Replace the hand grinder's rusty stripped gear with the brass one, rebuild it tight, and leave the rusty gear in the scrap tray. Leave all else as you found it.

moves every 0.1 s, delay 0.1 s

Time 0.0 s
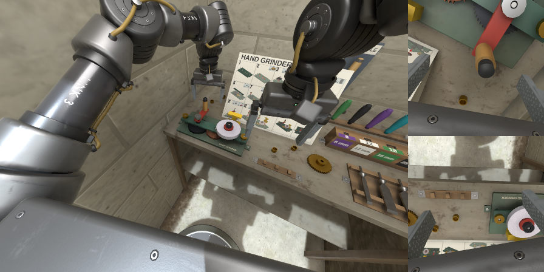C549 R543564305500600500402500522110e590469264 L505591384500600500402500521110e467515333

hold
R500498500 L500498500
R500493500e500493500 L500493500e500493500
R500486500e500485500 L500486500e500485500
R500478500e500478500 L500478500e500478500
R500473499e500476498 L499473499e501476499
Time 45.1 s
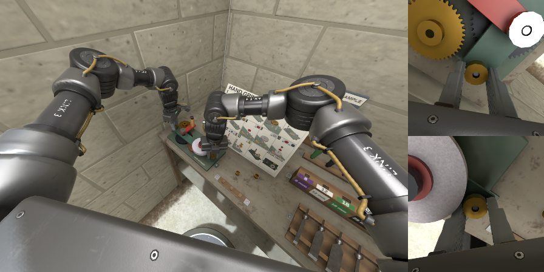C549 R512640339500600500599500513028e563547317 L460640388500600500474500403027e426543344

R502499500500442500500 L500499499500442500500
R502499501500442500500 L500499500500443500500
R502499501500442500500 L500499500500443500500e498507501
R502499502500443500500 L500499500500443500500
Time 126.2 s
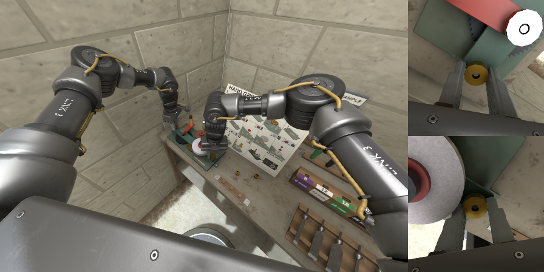C549 R512640339500600500600500503028e563547317 L460641388500600500464500407027e427542344

R501500500500479500510 L501500500500478500510
R502500501500457500505 L501500500500456500506
R502500501500444500500 L501500500500443500500
R502500501500443500500 L499500500500442500500
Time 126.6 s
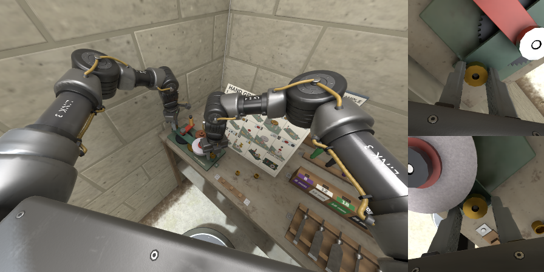C549 R512640339500600500592500538038e562545317 L460640388500600500499500400026e427544344

R502500501500444500500 L499500500500443500500
R502499501500444501500e493482497 L499500499500443500500
R501499502500444501500 L499499499500443500500
R501499502500447500500e497493499 L499499500500447500500e497503500
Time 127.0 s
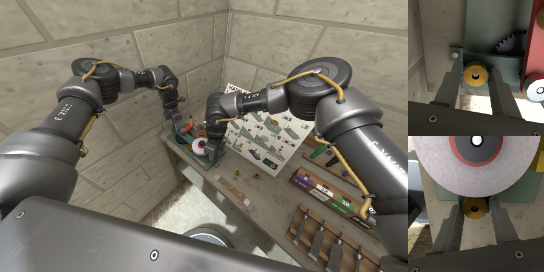C549 R512640340500600500539500592033e560539316 L460640388500600500570500429033e425548344

R500499501500463500500 L500499500500463500500
R501500500500485500467 L501500500500485500467
R501501499500516500500 L501501500500516500500
R500500499500540500500 L500500500500540500500
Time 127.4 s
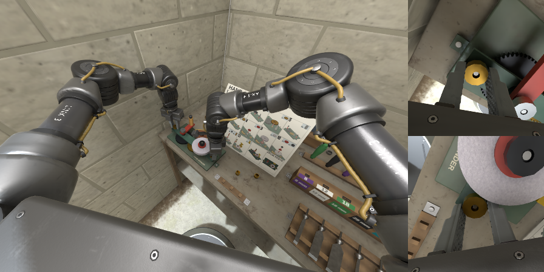C549 R513640340500600500500500600028e559537316 L460640388500600500592500462026e424549344

R499500498500553500500 L500500500501553500500
R499500499500556500500 L500500500500556500500e504485500
R499500499500557500500 L500500500500557500500
R498500499500556500500 L500500500500556500500
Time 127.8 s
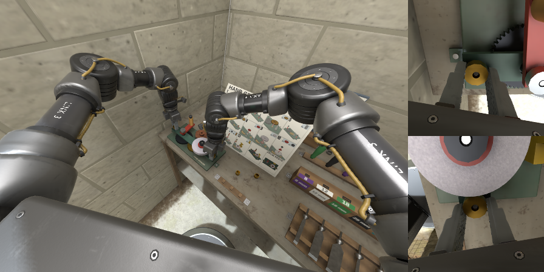C549 R512640339500600500565500576027e562542317 L460640388500600500545500411026e425546344

R498500500500556500500 L500500500500556500500e502496500
R498500500500554500500e500505500 L500500500500553500500
R499500500501537500500 L500500500500537500500e499501500
R500500501501514500510 L500500499500515500510
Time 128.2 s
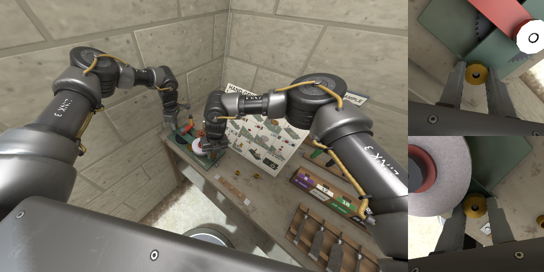C549 R512640339500600499599500512027e563547317 L460640388500600500474500403026e427542344

R501500501500484500506 L500500499500484500507
R502500501500460500500 L500500500500460500500
R502500501500447500500 L500500501500447500500
R502500500500444500500e493482498 L500501500500444500500
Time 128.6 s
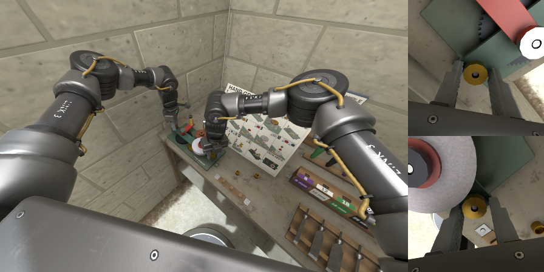C549 R512640339500600500592500538033e563545317 L460640388500600500501500400033e426544344

R501500501500443500500 L500500500500443500500
R501500501500443500500 L499500499500443500500
R501500501500444500500 L500499500500444500500e498505500
R501499502500448501500e498494499 L500500500500448501500e501500501
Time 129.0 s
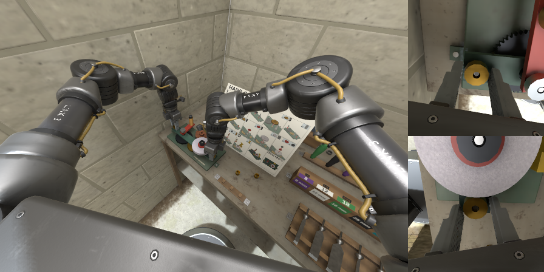C549 R512640340500600500539500592033e560538316 L460640388501600500571500429033e424549344

R501500501500463501500 L501499500500464501500
R501500501500485500467 L501500500500485500467e501497500
R500500500500516500500 L501500500500515500500
R499500498500540500500 L500500500500540500500
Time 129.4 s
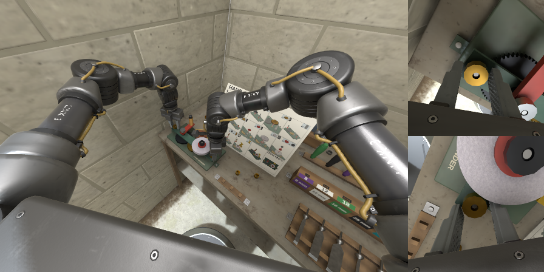C549 R513640340500600500501500600033e559536316 L460640388500600500592500462033e424549344

R499500497500553500500 L499500499500553500500
R499500498500556500500 L500500499500557500500
R499500499500557500500 L499500499500557500500
R498500499500557500500 L499500499500556500500
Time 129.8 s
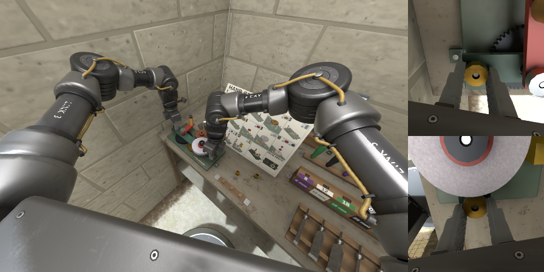C549 R512640339500600500565500576026e561541316 L460640388500600500545500411027e425545344

R498500499500557500500 L499500500500556500500e503494500
R498500500500553499500e501509501 L499500500500553500500e500500500
R499500500500537499500e497501500 L499500500500537500500
R500500500500515500510 L499500500500515500510
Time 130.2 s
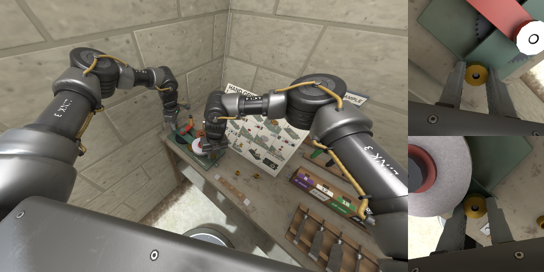C549 R511640339500600500599500513026e563547317 L460640388500600500474500403027e426543344

R501500500500484500507 L499500500500484500506
R502500501500459499500e495487499 L500500500500459500500
R502500501500444499500 L501500499500445500500
R502500501500442500500 L500500500500443500500
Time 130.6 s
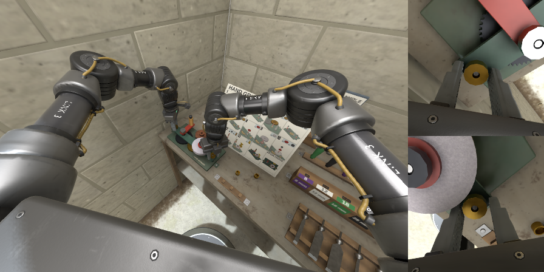C549 R512640339500600500592500539033e562545317 L460640388500600500502500400033e426544344

R502499501500442501500 L500499500500442500500
R502500501500443501500 L500500500500442500500
R501500501500443500500 L501499500500443500500e499504500
R500500502500446500500e494491498 L500500500500447500500
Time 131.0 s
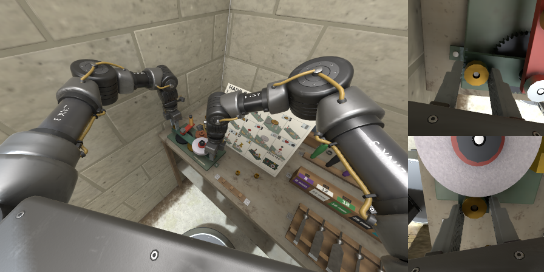C549 R513640340500600500537500593033e560539316 L460640388500600500572500431033e424549344

R500499501500464500500 L500499500500464500500e501497500
hold
R500499500500497500500 L501499500
hold
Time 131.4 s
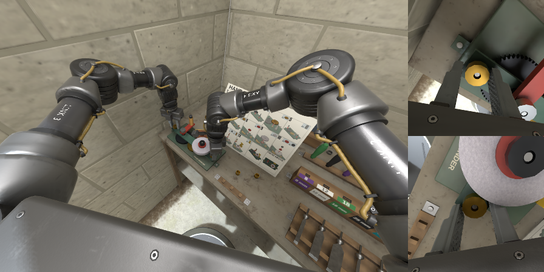C549 R513640340500600500496500600033e559536316 L460640388500600500594500466033e424549344

R500500500
hold
R500500499500512500467 L500500500500511500467
R500500498500532500500 L500500500500532500500
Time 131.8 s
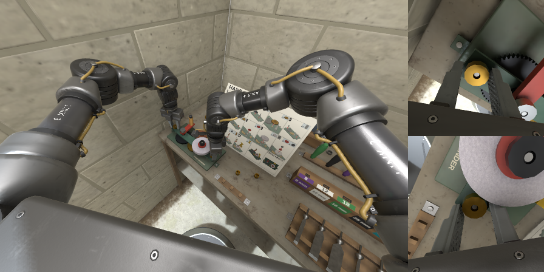C549 R513640340500600500497500600033e559536316 L460640388500600500594500465033e424549344

R500500498500549500500 L501499500500549500500
R500500498500555500500 L500499499500555500500
R499500498500556500500 L499499499500556500500
R499500498500556500500 L499499499500556500500
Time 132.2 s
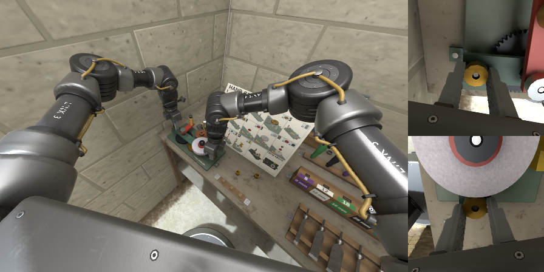C549 R512640339500600500557500582027e561540316 L460640388501600500554500416028e425546344

R499500499500557500500 L499499499500556501500e504492500
R498500499500556500500 L499499500500556501500
R499500499500546500500e500504500 L499499500500546500500
R499500500500527500500 L499499500500528500500
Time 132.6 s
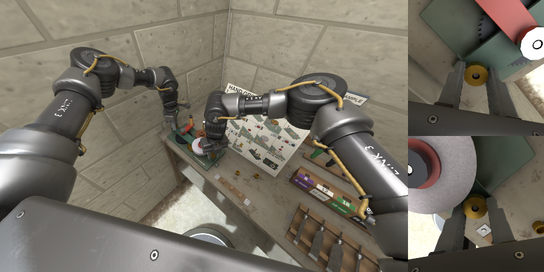C549 R512640339500600500598500520027e563547317 L460640388500600500481500402028e427543344

R500500500500500500510 L499499500500500500510
R501500500500471500505e496489499 L499499500500471500505
R502500500500452500500 L499499500500452500500
R502500501500444500500 L500500499500444500500
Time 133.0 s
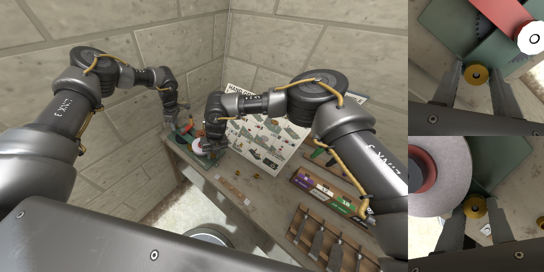C549 R512640339500600500596500529034e562545317 L460640388500600500491500400038e427542344

R502500501500443500500 L501500499500444501500
R502500501500444500500 L501500500500444501500
R502500501500444500500 L500499500500444500500
R501499502500444500500e497493499 L500500499500444500500
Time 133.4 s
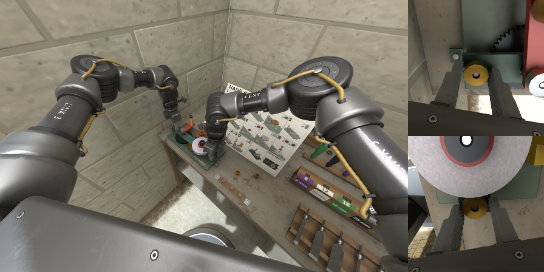C549 R513640339500600500549500587032e560539316 L460640388500600500563500422033e425547344

R500499502500454500500 L499500500500454500500e498502501
R500500501500473500500 L500500500500474500500
R501500500500500500467 L501499500500501500467
R500500498500529500500 L501499499500529500500
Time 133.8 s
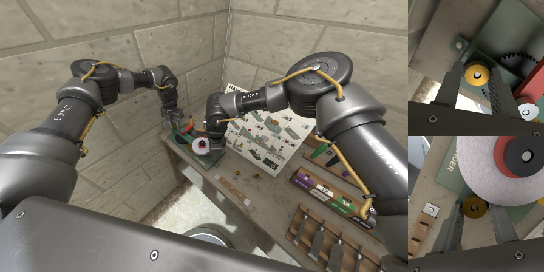C549 R513640340500600500498500600032e559536316 L460640388500600500593500463033e424549344

R499500498500549500500 L500500500500548500500
R499500498500556500500 L500500500500555500500
R498500499501557500500 L500500500500557500500
R498500499501556500500 L500500500500557500500
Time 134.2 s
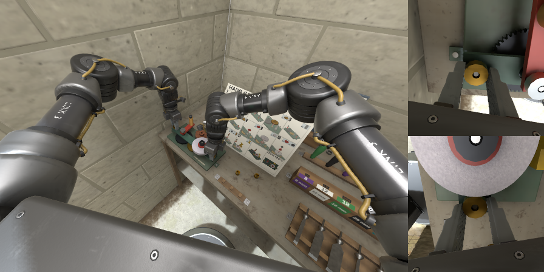C549 R513640339500600500558500581028e561541317 L460640388500600500553500415028e425546344

R498500500500556500500 L500500500500556500500e502493500
R498500500500556500500 L500500500500556500500
R498500500501546500500e503508501 L500500499500545500500
R499500501501528500500 L500500499500527500500
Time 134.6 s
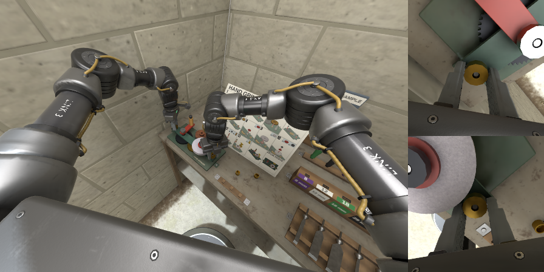C549 R512640339500600499598500519028e563547317 L460640388500600500480500402028e427543344

R500500501501499500510e499493500 L500500499500499500510
R501500501500471500505e496487499 L500500499500472500505
R502500502500452500500 L500500499500452500500
R502499501500444500500 L500500501500444500500
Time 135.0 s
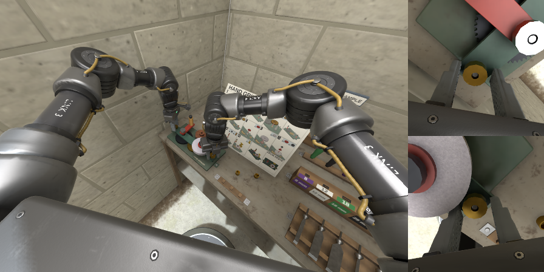C549 R512640339500600500596500529035e562545317 L460640388500600500490500400036e427542344

R502499501500443500500 L500499501500444500500
R501500501500444501500 L500500500500444500500
R501500502500444501500 L500499499501444500500
R501500501500444500500 L500500499500443500500e496507501
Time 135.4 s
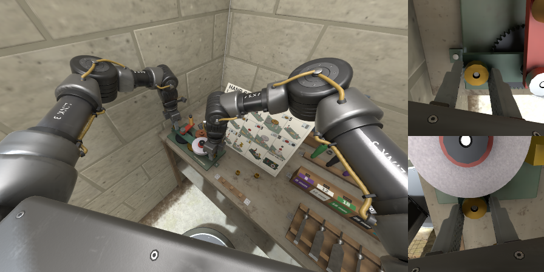C549 R512640340500600500548500587033e560539316 L460640388500600500562499422033e425547344

R501499501500455500500e497495499 L500500500500455500500e501501501
R500500501500473500500 L500500500500473500500
R500501500500500501467 L501500500500501501467
R500500499500529500500 L501499500500530500500
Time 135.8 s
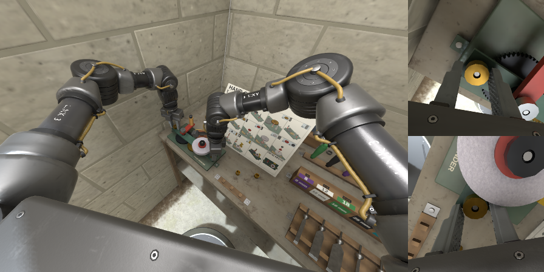C549 R513640340500600500499500600033e559537316 L460640388500600500593500463033e424549344

R500500498500549500500 L500500500500549500500
R499500498500558500500 L500500500500557500500
R499500498500558500500 L500500500500557500500
R499500499500558500500 L500500500500558500500
